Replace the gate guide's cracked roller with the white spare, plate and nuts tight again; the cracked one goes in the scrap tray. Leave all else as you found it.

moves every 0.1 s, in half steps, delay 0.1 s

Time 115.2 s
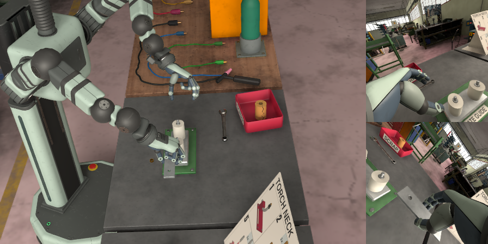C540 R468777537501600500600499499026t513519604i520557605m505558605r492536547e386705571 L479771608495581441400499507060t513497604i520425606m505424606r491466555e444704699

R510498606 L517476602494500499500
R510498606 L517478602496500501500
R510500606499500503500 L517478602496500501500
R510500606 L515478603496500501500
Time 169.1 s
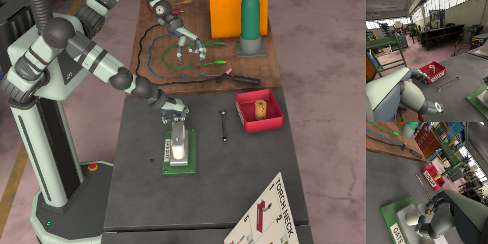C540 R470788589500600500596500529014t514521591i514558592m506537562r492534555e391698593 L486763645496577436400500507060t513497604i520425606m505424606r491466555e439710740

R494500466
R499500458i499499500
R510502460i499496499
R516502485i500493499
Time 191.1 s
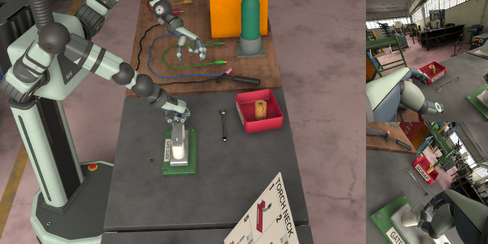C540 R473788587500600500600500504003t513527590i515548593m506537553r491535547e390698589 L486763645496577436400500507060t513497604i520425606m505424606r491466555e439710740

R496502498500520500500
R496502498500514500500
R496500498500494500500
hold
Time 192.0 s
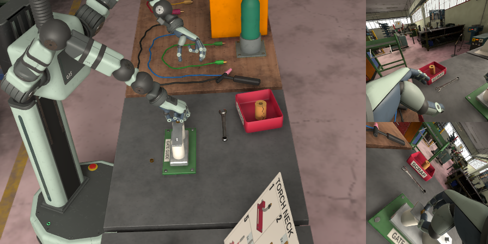C540 R473788587500600500600500497003t513527590i515548593m506537553r491535547e390698590 L486763645496577436400500507060t513497604i520425606m505424606r491466555e439710740

Rt500499500i500501500
hold
R497500499t500498500i500501500
Rt500498500i500502500
Rt500495500i500506500
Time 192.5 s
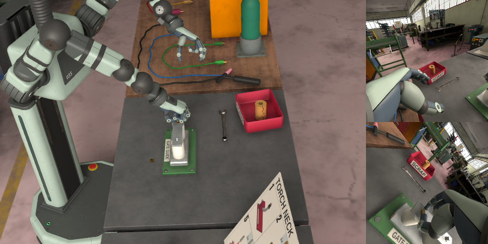C540 R473788587500600500600500496005t513526590i515550593m506537553r491535547e390698590 L486763645496577436400500507060t513497604i520425606m505424606r491466555e439710740

Rt500492501i499511498m500499504r500499504
Rt500495500i499508499m500500505
Rt500498500i499504499m499501506r500499505
Rt501501500m499500505r500499505
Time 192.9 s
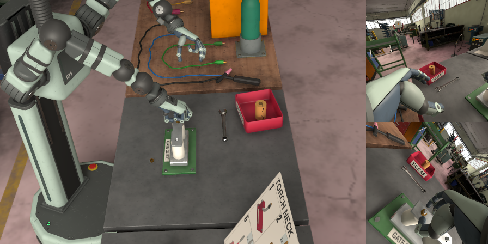C540 R473788587500600500600500496015t513520591i514559592m506537557r491534551e390698590 L486763645496577436400500507060t513497604i520425606m505424606r491466555e439710740

Ri500499500m500500504
R497494499m500499503r500500503
R497488499
R490476492m500500501
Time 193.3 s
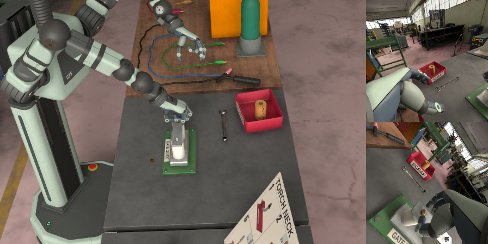C540 R473787587500600500600500496014t514521591i514558592m505536562r491534555e389697590 L486763645496577436400500507060t513497604i520425606m505424606r491466555e439710740

R478462481
R456464462500498500500
R434480443500494500500
R420498430500494500500
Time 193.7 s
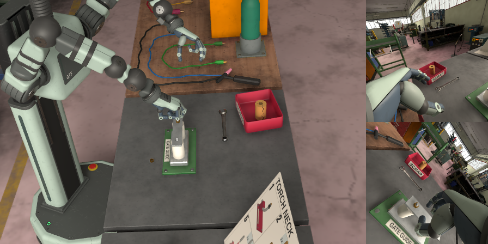C540 R465781579500600500600500498014t514521591i514558592m505537562r491534555e381692586 L486763645496577436400500507060t513497604i520425606m505424606r491466555e439710740

R419506429500494500500
R430528438500494500500
R449560455500492500500
R470582472501494502500
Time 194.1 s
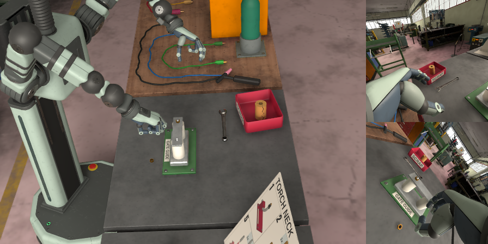C540 R451787567501600500600499503014t514521591i514558592m505537562r491534555e373693575 L485763645496577436400500507060t513497604i520425606m505424606r491466555e439710740

R488584489501496502500
R496564498500496500500
R498538501
R498516501
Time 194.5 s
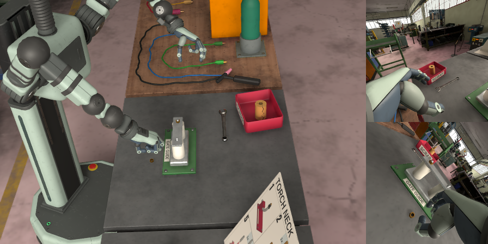C540 R449801565500600500600500506014t514521591i514558592m505537562r491534555e378700570 L486763645495577436400500507060t513497604i520425606m505424606r491466555e439710740

hold
hold
hold
hold
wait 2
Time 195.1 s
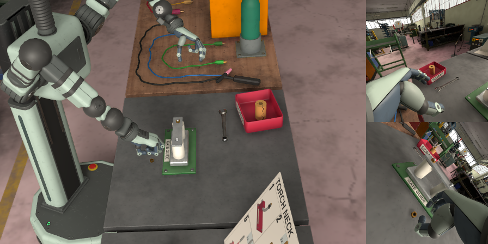C540 R449802565500600500600500506014t514521591i514558592m505537562r491534555e379700570 L486763645496577436400500507060t513497604i520425606m505424606r491466555e439710740

R498498501
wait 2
R498512501500502500500
R498526504500504500500
R498536504
R497534502500502500500
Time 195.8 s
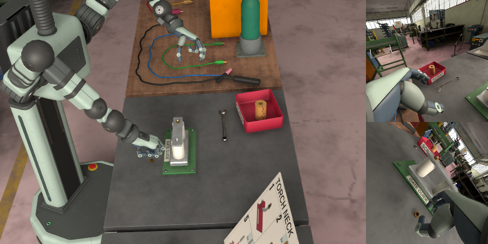C540 R449807566500600500600500504014t514521591i514558592m505537562r491534555e382703569 L486763645496577436400500507060t513497604i520425606m505424606r491466555e439710740

R498524501
R498514501
hold
R497500499
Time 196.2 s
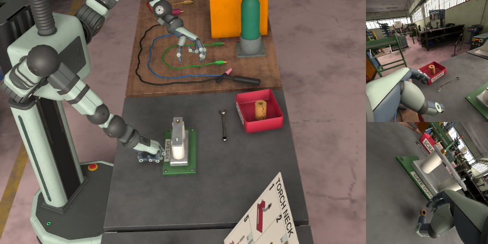C540 R449811566500600500600500504014t514521591i514558592m505537562r491534555e384705568 L486763645496577436400500507060t513497604i520425606m505424606r491466555e439710740

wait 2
R498500501
R498504501
R498506501
R497508499
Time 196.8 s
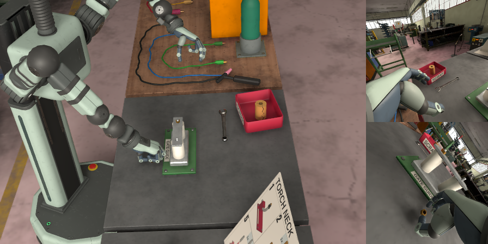C540 R449811566500600500600500504014t514521591i514558592m505537562r491534555e384706568 L486763645496577436400500507060t513497604i520425606m505424606r491466555e439710740

R497508499
R498498501
hold
hold
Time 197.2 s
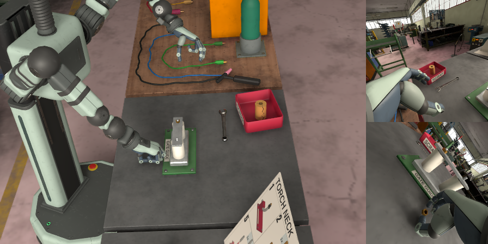C540 R449812566500600500600500504013t514521591i514558592m505537562r491534555e384706568 L486763645496577436400500507060t513497604i520425606m505424606r491466555e439710740

R497500499
Ri500501500
hold
Rt500501500i500499500
Rt500504500i500496500
Rt500505500i500495500
R497498499
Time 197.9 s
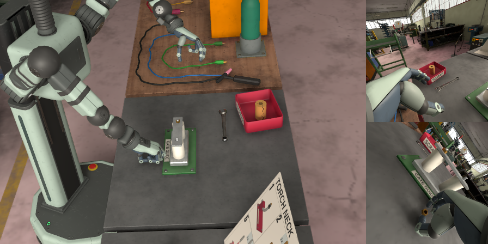C540 R449812566500600500600500504011t514523591i514556591m505537562r491534555e384706568 L486763645496577436400500507060t513497604i520425606m505424606r491466555e439710740

Ri500495500
Ri500495500
Rt500502500
Rt500502500i500495500
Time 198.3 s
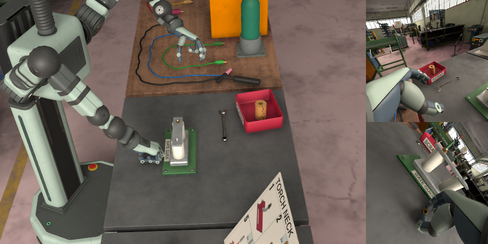C540 R449812566500600500600500504005t514526591i515550592m505537562r491534555e384706568 L486763645496577436400500507060t513497604i520425606m505424606r491466555e439710740

Rt500499499i500499499
Rt501501498i501497498m500500499r500500499
Rt501504497i501495497m500500497r500500497
Rt501506497
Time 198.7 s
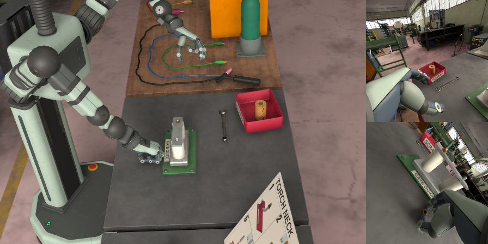C540 R449812566500600500600500504004t515526590i515549591m505537562r491534555e384706568 L486763645496577436400500507060t513497604i520425606m505424606r491466555e439710740

Rt500506498i501494498m500500497
Rt500506498m500500497r500500498
Rr500500498
Rt501507498i501494497m500500497r500500498
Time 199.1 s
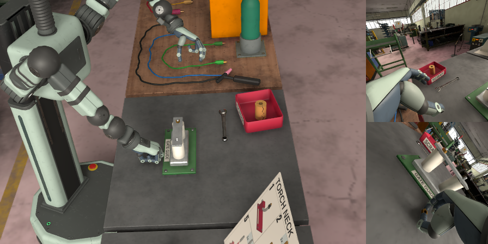C540 R449812566500600500600500504003t515527590i516548592m505537558r491534552e384706568 L486763645496577436400500507060t513497604i520425606m505424606r491466555e439710740

R497496499r500500498
R497492499
R498484501m500500498r500501498
R498474501
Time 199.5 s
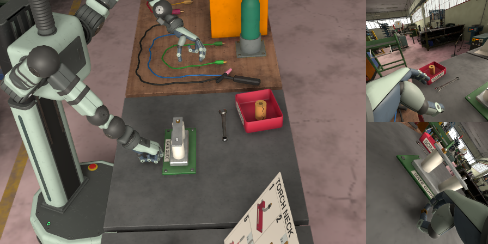C540 R449811565500600500600500504003t515527590i516548592m505537556r491534550e383705568 L486763645496577436400500507060t513497604i520425606m505424606r491466555e439710740

R498452501500498500500
R496428501500496500500i501493496m500501498r500501498
R498408501500496500500
R501398502500496500500
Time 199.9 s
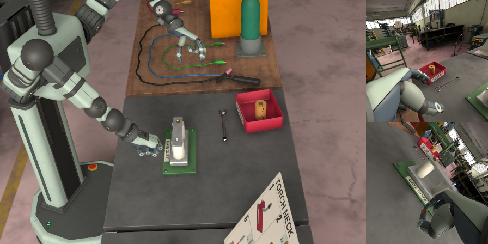C540 R449799565500600500600500505003t515527591i515548592m505537553r491535548e376697572 L486763645496577436400500507060t513497604i520425606m505424606r491466555e439710740

R526408500500494500500
R560430496500494500500
R588462495500494500500
R599486494500494500500
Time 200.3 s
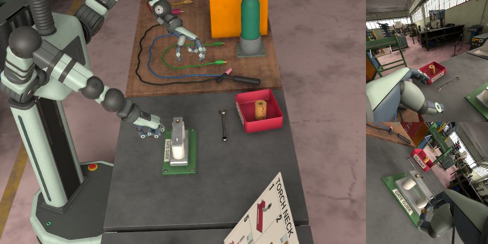C540 R458782565500600500600500509003t515527591i515548592m505538553r491536547e377695576 L485763645496577436400500507060t513497604i520425606m505424606r491466555e439710740

R582506496
R547520498
R518520498
R502514499
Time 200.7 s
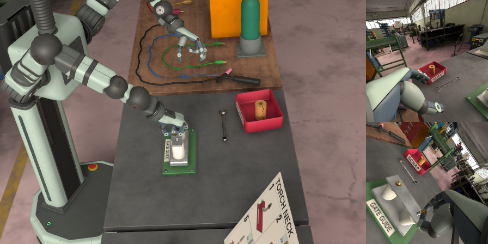C540 R473784564499600500599501511003t515527591i515548592m505538553r491536547e387702576 L486763645496577436400500507060t513497604i520425606m505424606r491466555e439710740

R498506501
hold
hold
R497500499
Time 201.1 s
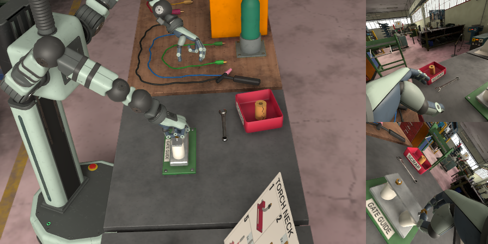C540 R473785564500600500599500511003t515527591i515548592m505538553r491536547e387703575 L486763645496577436400500507060t513497604i520425606m505424606r491466555e439710740

hold
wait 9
R499500498
R499502498
R499504498
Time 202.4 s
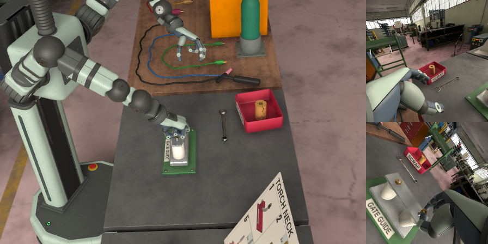C540 R473786564500600500599500511003t515527591i515548592m505538553r491536547e387703575 L486763645496577436400500507060t513497604i520425606m505424606r491466555e439710740

R499504498
R497504499
R497498499
hold
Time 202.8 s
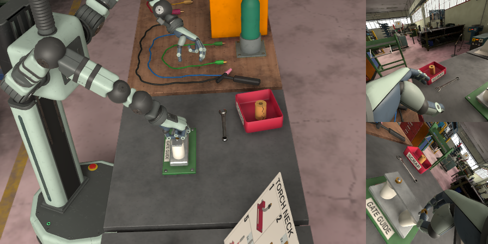C540 R473787564500600500599500511003t515527590i515548592m505538553r491536547e388703575 L486763645496577436400500507060t513497604i520425606m505424606r491466555e439710740

hold
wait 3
Rt500504498i501495497
Rt500501499i500498499
Rt500499500i500501500
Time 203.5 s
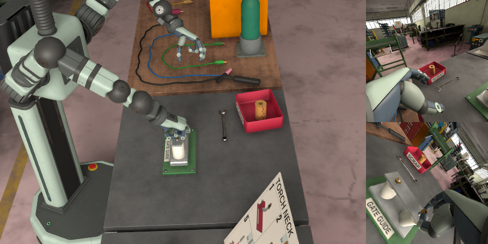C540 R473786564500600500599500511003t515527590i515548592m505538553r491536547e388703575 L486763645496577436400500507060t513497604i520425606m505424606r491466555e439710740

hold
Rt500499500i500501500
Ri500501500
Rt500496500i500504499
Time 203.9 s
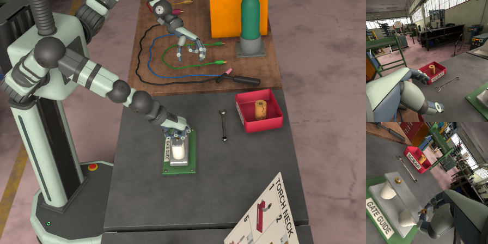C540 R473786564500600500599500511006t515525591i515549592m505538553r491536547e388703575 L486763645496577436400500507060t513497604i520425606m505424606r491466555e439710740

Rt500492501i499509499m500499503r500499503
Rt499494501i499508500m500499506r500498505
Rt499498500m500499507r500498505
Rt500502499m500499506r500499505
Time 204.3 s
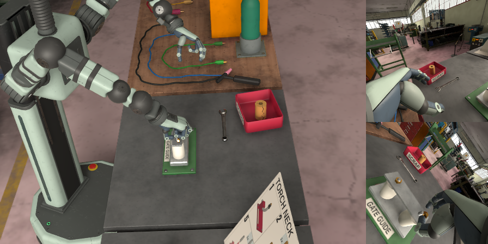C540 R473786564500600500599500511016t514519591i514557591m505537556r491534550e388703575 L486763645496577436400500507060t513497604i520425606m505424606r491466555e439710740

R497502502t500502499m500500504r500500504
R496504501m500500503
R496506501
Rr500500501
